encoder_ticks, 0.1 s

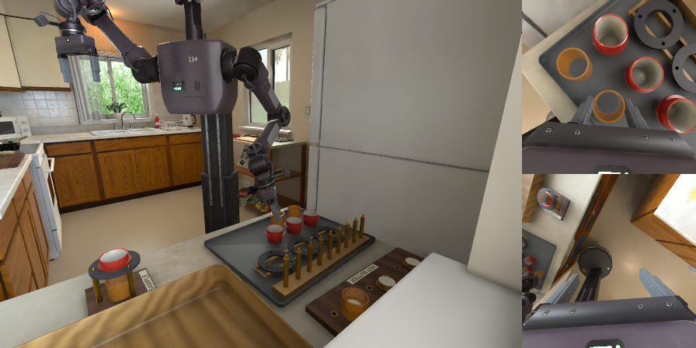R joints -9 139 37 122 -75 51 150, 374 -239 541, 0 0 -100, 0 -100 0, 110. L joints -50 16 -1 116 29 -71 86, 167 369 44, -6 34 -94, 98 19 1, 54. Torso joints 899. Base. Camera 1059 557 452, -93 -27 -26, -27 96 -1
1947,3634,2468,3431,1200,2628,3754,110,1482,2225,2039,3368,2374,1245,3031,54,899,0,0,2048

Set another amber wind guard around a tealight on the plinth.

1948,3633,2468,3432,1200,2629,3753,110,1461,2238,2049,3418,2385,1213,3021,50,900,0,0,2048
